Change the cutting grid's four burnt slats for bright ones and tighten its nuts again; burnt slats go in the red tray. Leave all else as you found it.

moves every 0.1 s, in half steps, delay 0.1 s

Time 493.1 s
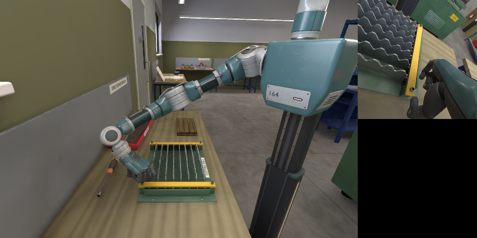C522 R464623381500600500598500478018t517524606i517571608m507543574r490540566l479539560e499549429

R504502499500496500500t500499500i500499499m500500499r500500499l500500499
R504502499500494500500t499495500i500497500m499500500r500500501l501500500
R503502497500494500500t500501500i500495500r500500501
R503504497500496500500i501495500
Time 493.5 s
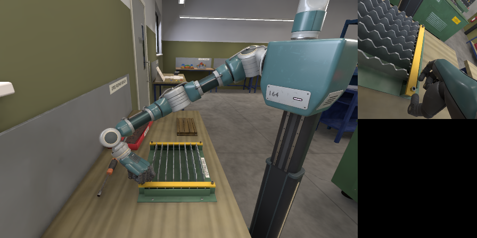C522 R464624381500600500598500482017t516523607i517567608m506543574r490540566l479539560e499549428

R504510499t501504500
R504516501501498502500t501504500m501500500
R504520501
R504518501t500501499i500497499r500500499l500500499
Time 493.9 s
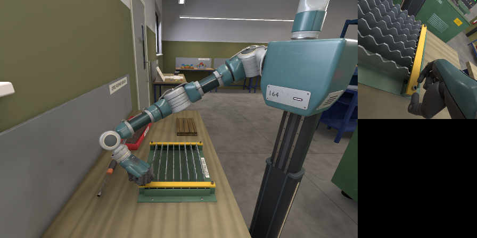C522 R464628381500600500599500483011t518528607i518565608m506543574r490540566l479539560e500550425

R504510499i499500500l499500500
Rt500500499i500499500
Rt500501501i500501501
Rt500501501i500501501r500500501
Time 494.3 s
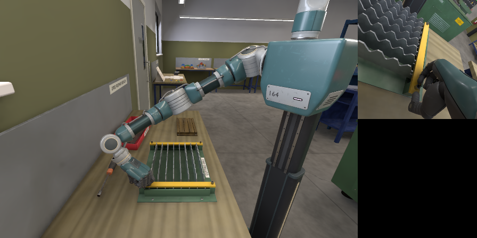C522 R464629381500600500599500484009t517529607i518564608m507543574r490540566l478539560e500550424

Rl501500500
Ri499502501
R504498501
hold
Ri500501500
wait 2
R504498501t500505500i500495500
hold
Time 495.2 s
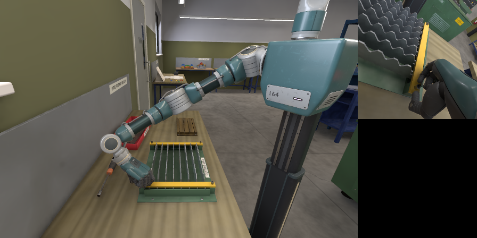C522 R464629381500600500599500484008t517530607i518564608m507543574r490540566l479539560e500550424

Ri500495500
Ri500495500
Rt500501500i501495500
Rt500502500i500495500
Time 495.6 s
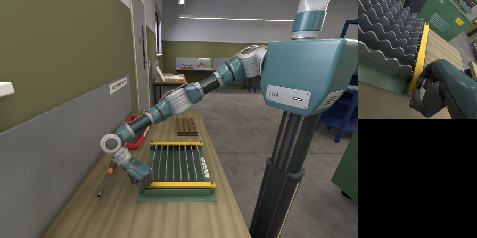C522 R465629381500600500599500484001t517534607i518557608m507543574r490540566l479539560e500550425

Rt500503500i500501500
Rt501504497i501495497r500500499
Rt502515490i503485489m500500497r500500497l500501498
Rt504523483i506476482l500500497
Rt504525481i506474478m500500497r500500497l501500497
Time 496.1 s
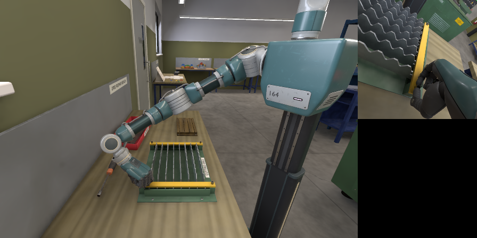C522 R465629381500600500599500484000t518536606i519557608m507543572r490540564l479539558e500550424

R502498501500502500500t504526480i506473478m500500497r500500497l501500497
Rm500500497r500500497
R502498501500504500500m500500497r500500497l500500498
R502500501500510500500t504525480m500500497r500500497l500500498
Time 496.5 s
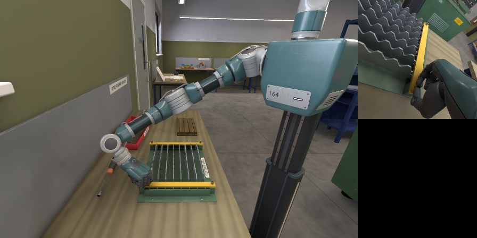C522 R464629381500600500598500482000t518537606i519558608m507543568r490540560l479539555e500550424

R502500501501518502500
R502500501499530502500m500500497r500501498l500501498e500500529
R502500501499544502500
R502500501500552500500
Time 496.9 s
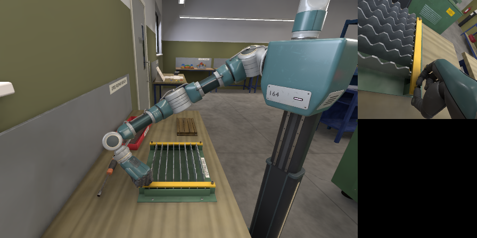C522 R464629381500600500592500461000t516537606i519558608m507543565r491540558l479540552e501551431

R502500501500554500500m500501498r499501499l500501499
R502500501499552502500
R502500501499548502500
R502500499501544502500i507472476m500501500r500501499l500501499
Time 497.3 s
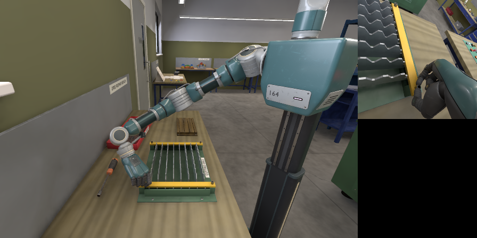C522 R464629381500600500572500430000t515537606i519558609m507544563r490541557l478541552e504553442

R502500499501538502500
R502500499501528502500
Rr500502499
hold
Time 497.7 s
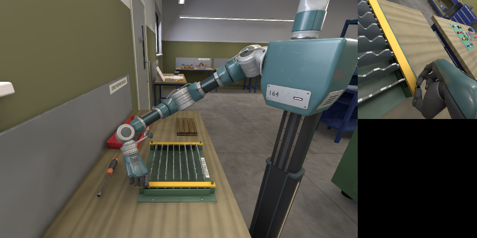C522 R464629381500600500557500418000t514537606i519558609m507545563r490542556l478542551e506554448

hold
Rt504514491i503484490r500499500
R502500501500502500500t499500500i500499500
Rt500499500i500501500
Rt501498500i500502500
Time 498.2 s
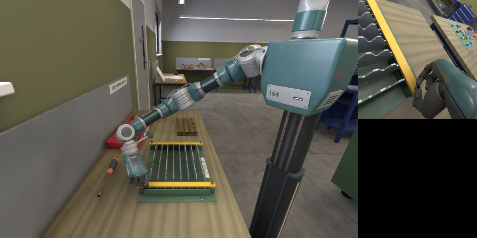C522 R464629381501600500556500417001t513536606i519558609m507545563r490542556l478542551e506554448

Rt501498500i500503500
R502496499t500497500i499503500
R501476498t501494501i499507500m500499504r500499502l500499503
R499456496t502495500m500500506r500499506
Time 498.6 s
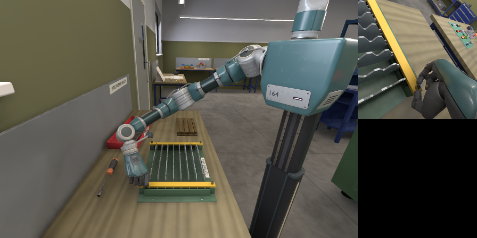C522 R464627381500600500556500417006t514532607i518563608m507545564r490542556l478542551e506554449

R499452496i500502500m500500506r500499505l501498506e491478513
R499460498t502499500m499500506l500499503
R501474498t501500500m499499505r500498503l501498503
Rt501500500i500500499r500498503l501499503
